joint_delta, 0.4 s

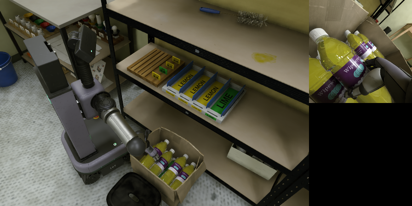R joints 87 90 30 131 10 76 -27, 242 -352 208, 8 4 -100, 25 -97 -2, 72, tips 13 -3 105, 18 82 106, 3 82 105, -11 83 102. Torso joints 250. Base. Camera -167 -947 1521, 39 55 -74, 82 -58 0

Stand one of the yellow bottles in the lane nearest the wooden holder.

R494478492488501494522478t501520500i500489501m500492500r500494500 B500500500
